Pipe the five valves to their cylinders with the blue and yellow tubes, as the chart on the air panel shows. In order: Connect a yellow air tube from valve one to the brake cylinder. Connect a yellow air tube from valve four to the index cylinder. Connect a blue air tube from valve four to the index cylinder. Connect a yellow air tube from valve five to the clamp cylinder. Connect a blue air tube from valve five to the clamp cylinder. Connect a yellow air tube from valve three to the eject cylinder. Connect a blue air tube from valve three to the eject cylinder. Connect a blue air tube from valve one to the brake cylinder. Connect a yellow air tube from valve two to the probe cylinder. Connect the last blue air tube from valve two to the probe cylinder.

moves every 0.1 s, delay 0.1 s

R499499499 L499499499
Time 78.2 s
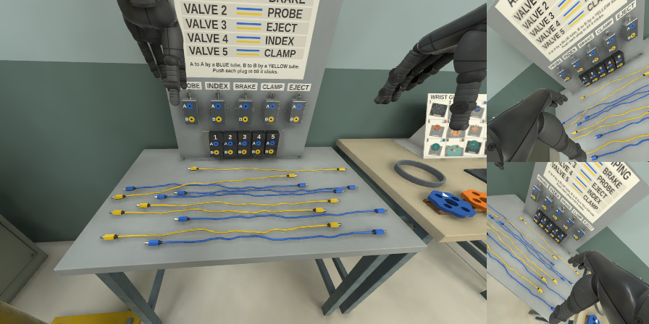C535 R567521317500600500480500598096t515488623i521606624m504606625r487607622l472604602e620510243 L470522337500600500520500402096t515512623i521394624m504394625r487393622l472396602e418507269 E488526

B504498498
B514491493
B527483486
B538476480
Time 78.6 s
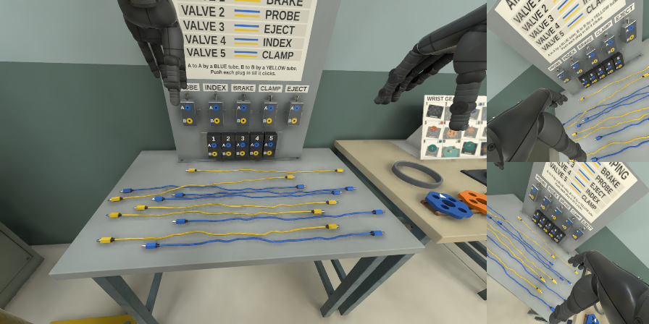C535 R568521318500600501480499598096t515488623i521606624m504606625r487607622l472604602e620511244 L470521337500600501520501402096t515512623i521394624m504394625r487393622l472396602e418508268 E488526

B547470476
B550468475
B548469475
B541474479
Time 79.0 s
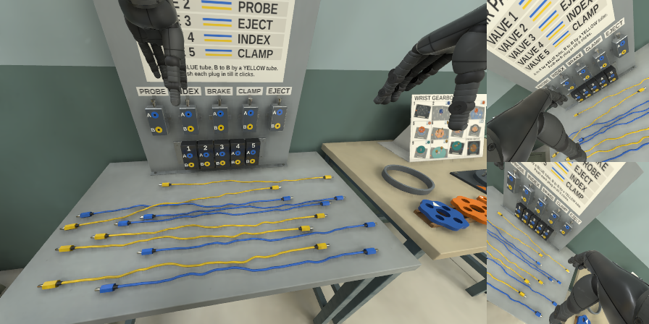C536 R568522317500600499480501598096t515488623i521606624m504606625r487607622l472604602e618510240 L470522337500600499520499402096t515512623i521394624m504394625r487393622l472396602e417507264 E488526

B531480484
B518489491
hold
hold
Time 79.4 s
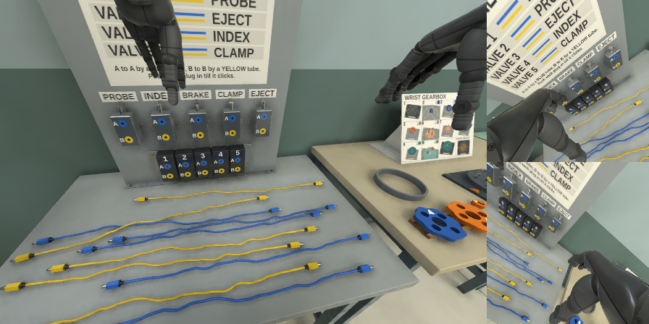C536 R567521316500600500480500598096t515488623i521606624m504606625r487607622l472604602e619510241 L470522336500600500520500402096t515512623i521394624m504394625r487393622l472396602e416507267 E488526

hold
hold
hold
hold
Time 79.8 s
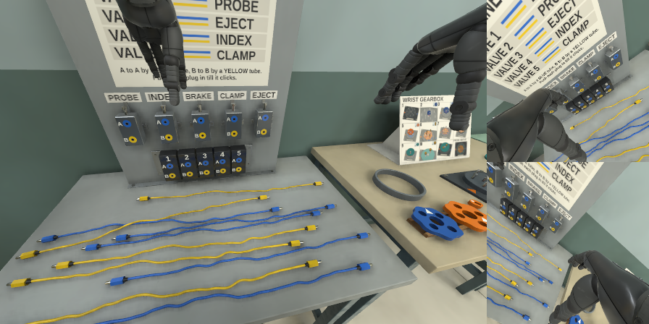C535 R568521318500600500480500598096t515488623i521606624m504606625r487607622l472604602e620510244 L470522337500600500520500402096t515512623i521394624m504394625r487393622l472396602e418508269 E488526

hold
hold
hold
R499498498
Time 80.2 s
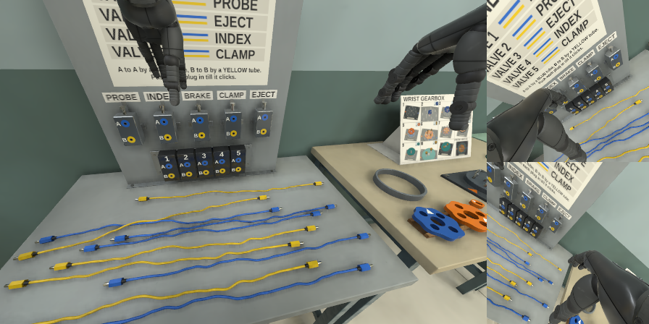C535 R567521317500600500480500598096t515488623i521606624m504606625r487607622l472604602e620510244 L470522337500600500520500402096t515512623i521394624m504394625r487393622l472396602e418508269 E488526

hold
R500497499 L500497499e501502503
R499490497e500491496 L499489497e502505509
R499480496501500500500e500480493 L499479495501500500500e505503512
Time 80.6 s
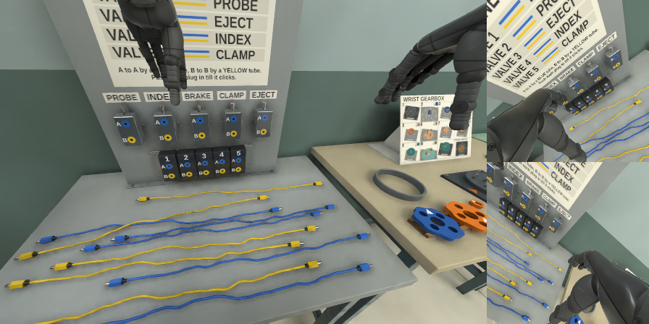C535 R567521318500600500480500598096t515488623i521606624m504606625r487607622l472604602e619511244 L470521338500600500520500402096t515512623i521394624m504394625r487393622l472396602e418510271 E488526

R499472496e498471491 L499472495e508499512
R499469497e497468493 L499469497e513495511
R499473498e497470495 L499473499e513493509
R499476500e498472496 L499477501e511492507
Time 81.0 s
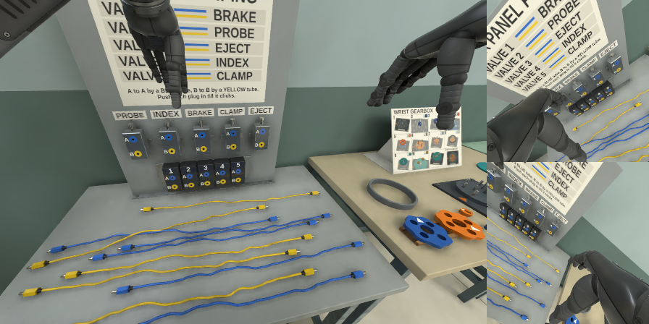C532 R566521324500600501480499598096t515488623i521606624m504606625r487607622l472604602e617510248 L469521343500600501520501402096t515512623i521394624m504394625r487393622l472396602e421520281 E488526

R499478501e499473496 L499480501e511493506
R498482502e500475497 L498484502e510496508
R498490502499500500500e501482499 L498492502499500500500e509503509
Le507505507
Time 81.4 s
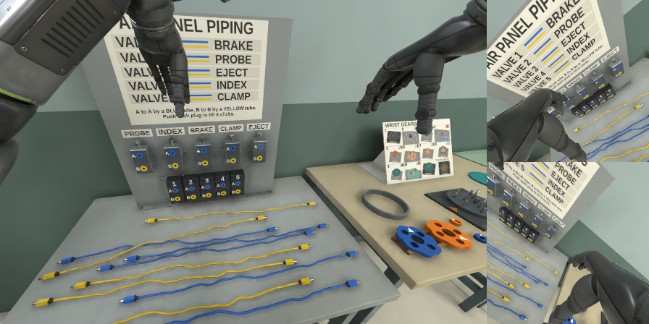C531 R565524329500600500480500598096t515488623i521606624m504606625r487607622l472604602e616509251 L467525348500600500520500402096t515512623i521394624m504394625r487393622l472396602e423527288 E488526

hold
hold
hold
hold
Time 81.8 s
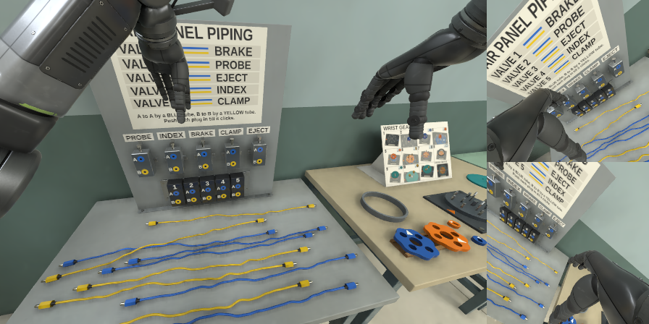C531 R565525329500600499480501598096t515488623i521606624m504606625r487607622l472604602e616509251 L468526348500600500520500402096t515512623i521394624m504394625r487393622l472396602e424528289 E488526

E504503
E519518
E540538
E551548
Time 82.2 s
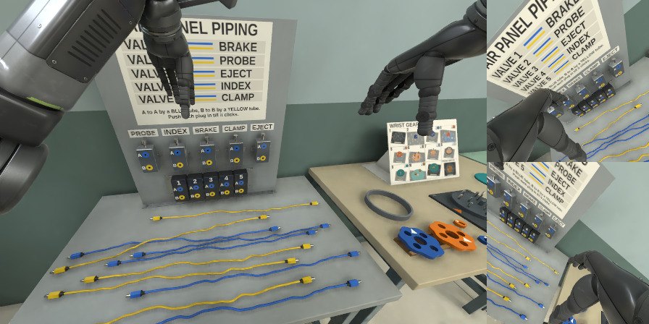C534 R571524325500600500486500599096t515488623i521606624m504606625r487607622l472604602e617508244 L475524350500600500514500401096t515512623i521394624m504394625r487393622l472396602e428527294 E492530

E542540
hold
hold
hold
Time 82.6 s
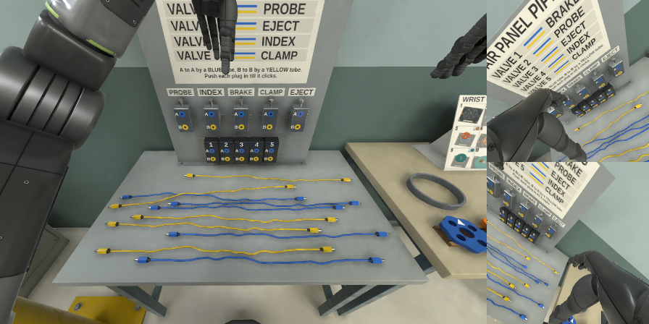C542 R584521315500600500500500600096t515488623i521606624m504606625r487607622l472604602e618505228 L493521353500600500500500400096t515512623i521394624m504394625r487393622l472396602e439524304 E500537

hold
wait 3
Li499500500m500504500
Li498500500m500524497r500516501l500505502
Li496500500m501550480r500543492l502529507
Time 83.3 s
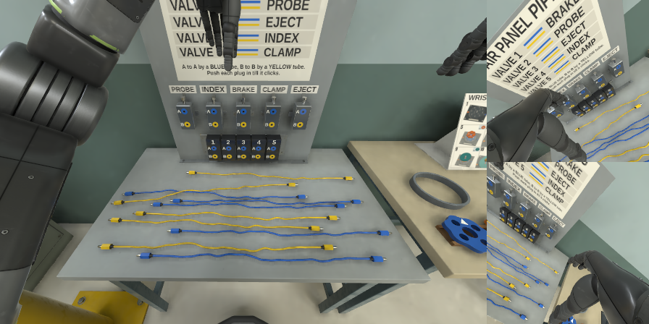C542 R585520314500600500501500600096t515488623i521606624m504606625r487607622l472604602e618505227 L494521353500600500499500400096t515512623i520394624m504403625r488397622l472397603e439524304 E500538

Li495500500m502554456r502561465l506557491
Lm502532457r503546448l507557463
Lm501511475l504531455
Ll500507469
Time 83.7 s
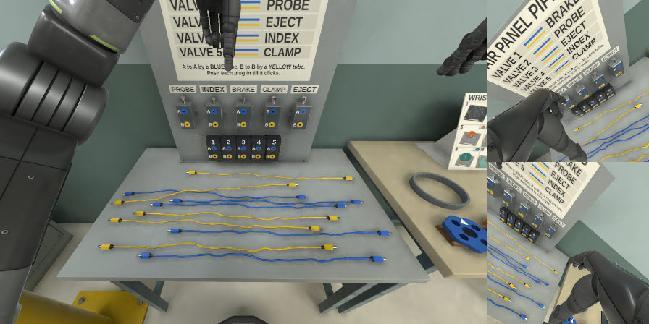C542 R585520314500600500501500600096t515488623i521606624m504606625r487607622l472604602e618505227 L494521353500600500499500400071t515512623i515396624m506456578r490460571l478462567e439524304 E500538

Lm500501495l500500490
Lr500499496l501499495
Ri499500500m500496500
Ri497500500m500476497r500484501l500495502 Lr500500498l500500498
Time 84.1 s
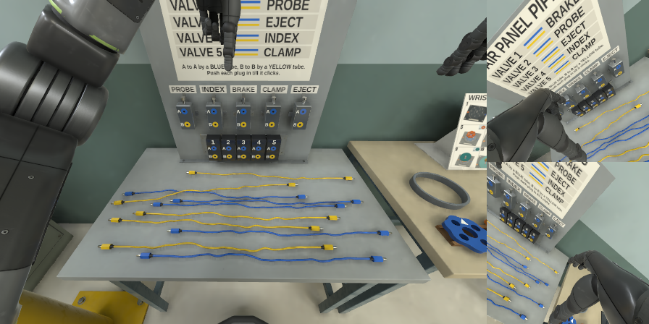C542 R585520314500600500501500600096t515488623i520606624m504603625r487606622l472604602e618505227 L494521353500600500499500400071t515512623i515396624m506456574r490459567l479461560e439524304 E500538

Ri496500500m501450480r500456492l502471507 Lr500500499
Ri495500500m502446456r502439465l506443491
Rm502468457r503454448l507443463
Rm501489475l504469455 Ll500499500
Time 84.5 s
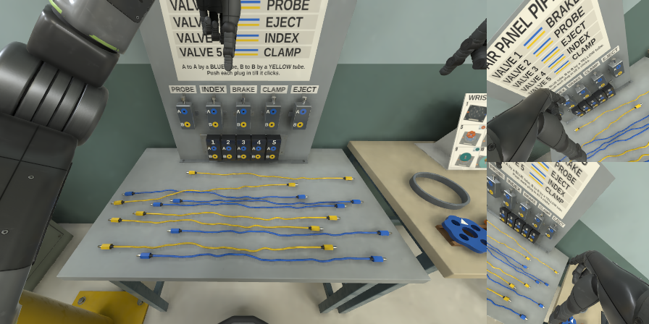C542 R585520314500600500501500600072t515488623i515605624m506545581r490540579l479539581e618505227 L494521353500600500499500400071t515512623i515396624m506456574r490460566l478462559e439524304 E500538

Rr501497482l500493469
Rm500499495r500500496l500500490
Rr500501496l501501495
Rr500501496
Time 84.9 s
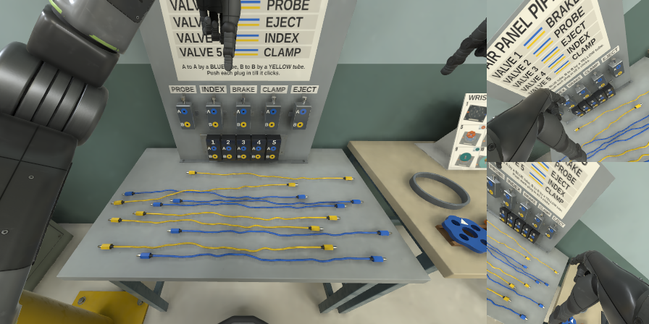C542 R585520314500600500501500600072t515488623i515605624m506544575r490540569l479538561e618505227 L494521353500600500499500400071t515512623i515396624m506456574r490460566l478461559e439524304 E500538

Rr500500498l501500498
Rr500500499
L495501501501499501500
L487506506503498503500
Rl500501500 L475513512505495506500
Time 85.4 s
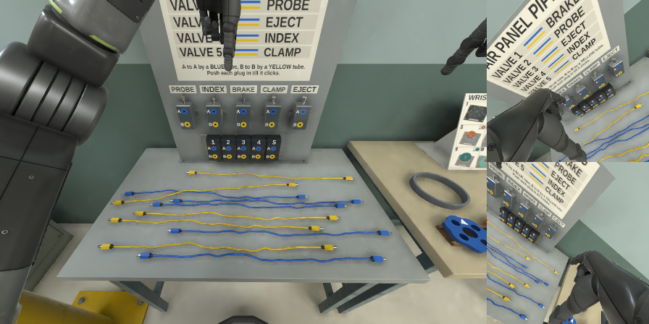C542 R585520314500600500501500600072t515488623i515605624m506544574r490540566l479538559e618505227 L493521354499600500500500400071t515512623i515396624m506456574r490460566l478461559e437525305 E500538

L462522518507493510500e471510500
L451531521508492514500e463510498
L440542522509492518500e455515496
L433551518507493521500e451520493
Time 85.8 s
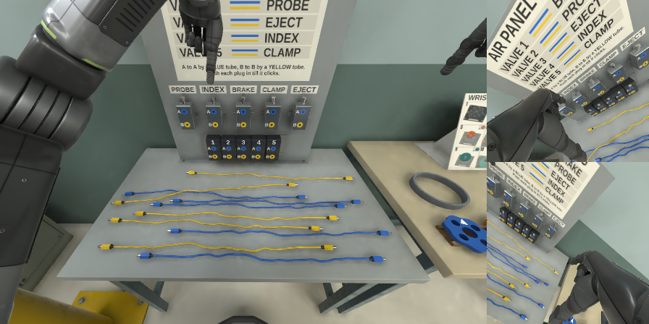C542 R585521314500600500501500600072t515488623i515605624m506544574r490540566l479539559e618505227 L477531362483598509508511401071t515512623i515396624m506456574r490460566l478461559e424530304 E500538

L427562513505494523500e448523489
L425571504502496524500e446525484
L425577494498498524500e446526478
L427581483495500523500e448524474
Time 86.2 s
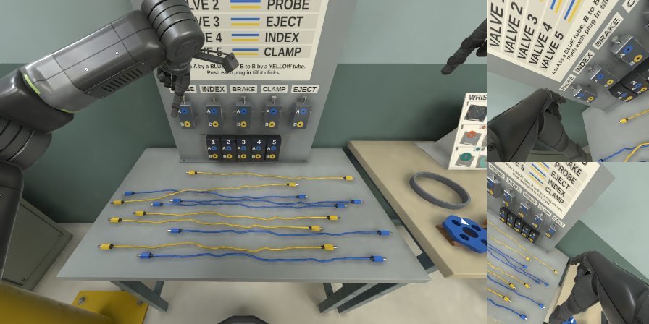C542 R585520314499600500501500600072t515488623i515605624m506544574r490540566l479539559e618505227 L448556366453588513510520403071t515512623i515396624m506456574r490460566l478461559e403539298 E500538

L434580473492502519500e453522471
L442577465490503515500e457521469
L452569461489504512500e464517470
L463557461489504509500e472515474
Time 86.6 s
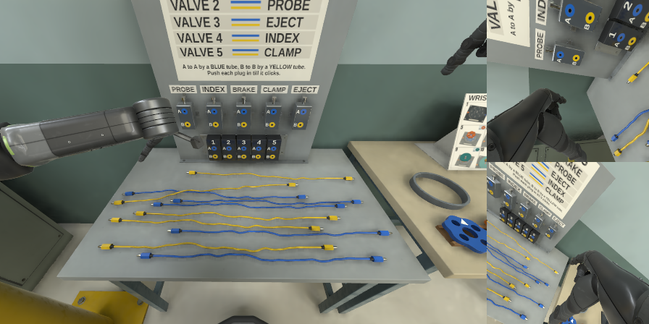C542 R585521314500600500501500600072t515488623i515605624m506544574r490540566l479539559e619505227 L421590354432573505502509400071t515512623i515396624m506456574r490460566l478461559e386547287 E500538

L474542467491503506500e479512479
L483528476493502503500e485508484
L492514488e493503492
hold
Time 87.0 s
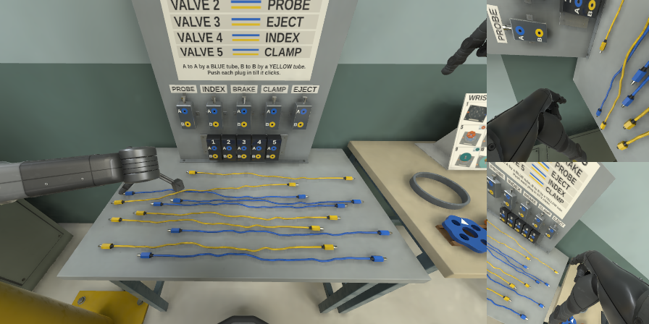C542 R585520314500600500501500600072t515488623i515605624m506544574r490540566l479539559e619505227 L413602344428569501499501400071t515512623i515396624m506456574r490460566l478461559e380551281 E500538

L500500499
hold
L500499500
hold
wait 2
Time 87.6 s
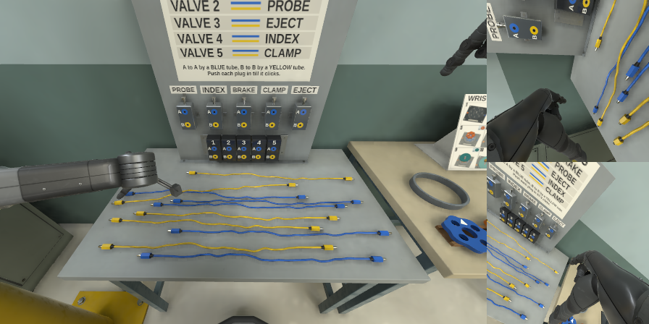C542 R585521314500600500501500600072t515488623i515605624m506544574r490540566l479539559e619505227 L413603344428570501499500400071t515512623i515396624m506456574r490460566l478461559e380551281 E500538

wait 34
Re497498497
Re494493493
Re491490490
R500499500501501502500t500505502i500490502 L500499500t500495501i500505501
R501501502501503507500t500510501i500484500 L501501502t500490501i500510501
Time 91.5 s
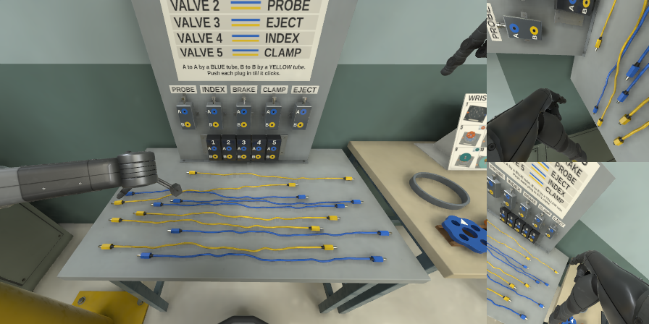C542 R585521314499600500501500600072t515488623i515605624m506544574r490540566l479539559e616502225 L413603344428570501499500400071t515512623i515397625m506456574r490460566l478461559e380551281 E500538

R502502505502506513500t500511501i500484496 L503501505t500488501i500511500
R504503508502509519500t500511500i500488490 L505501507t500489499i500507498
R504504509502511523500t500510495i501489484 L506502508t500489493i500508490
R505504511502513528500t500511488i501490488 L507503509t500488486i500512483
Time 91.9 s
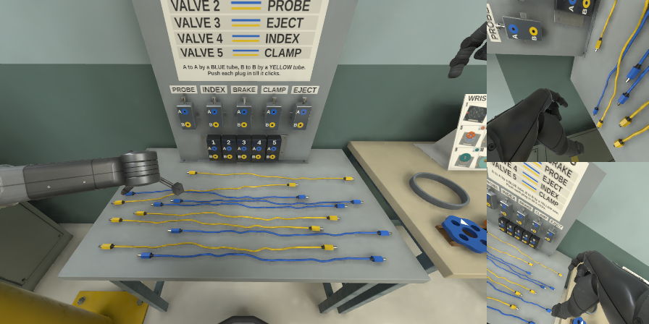C542 R585521317481598503510499600047t515502624i515583617m506544574r490540566l479539559e621508225 L414603345428570501499500400049t515497624i515410625m506456574r490460566l478461559e382551283 E500538

R505503512502514531500t500511483i501490493 L507503510t501489485i501511485
R505502513501515533500t500510487i501490498 L508503511t501491489i501510492
R506501514500514533500t501512493i501495499 L507503511t501488495i501510498
R506500514500514532500t501511498i500495500 L507503511500501500500t501492498i501506500
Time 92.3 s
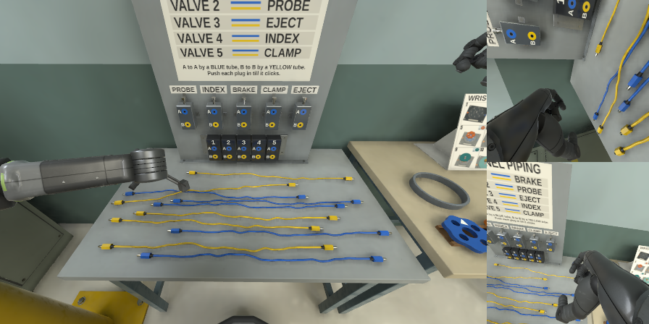C542 R586522322440579513530507595023t516519607i517569607m506544574r490540566l479539559e628518225 L417605350428569501499500400024t517481607i517428608m506456574r490460566l478461559e385552287 E500538

R506499514499513532500t501504499i500497500 L507503510t500496499i501505500
R506499514498513533500 L507503510
R508499515497513534500t500499500 L507504510
R509500515497512533500t500503500 L506504511t500498500i500501500
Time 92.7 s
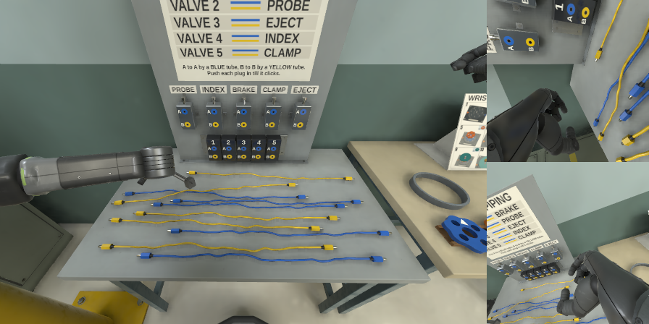C542 R588521329415546525539525589017t517523606i517567607m506544574r490540566l479539559e633530226 L420606354428569501498500400017t517477606i517433608m506456574r490460566l478461559e388553290 E500538

R509500515496511533500 L506503511
R509501516495511533500i500497499 L507503510t501497500
R510501516494511533500i500500501 L507503510t500499499i500503498e511499509
R511503517493511534500t500502499i500498499e505526503 L507503510t500499500i500501500
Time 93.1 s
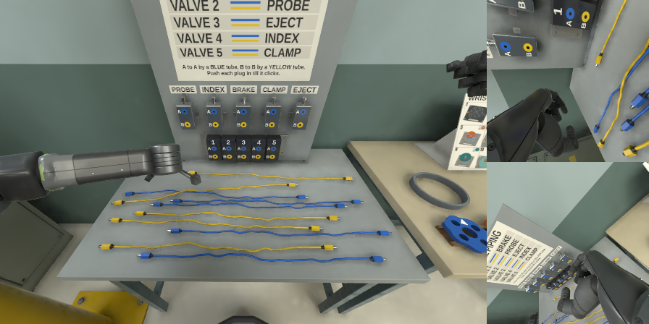C542 R591520335407512535537544582013t517526606i517565607m506544574r490540566l479539559e636542228 L423608358428569501498500400014t517474606i517433608m506456574r490460566l478461559e392553293 E500538

R512503517493510534500t501501500i500501500e503522505 L506503510t500499499i500502499
R512505517493509533500i500501500e502517504 L506503510t500499501i500499501
R513507518492509533500e502515502 L506504510i500499500
R513508518492509533500 L506502511
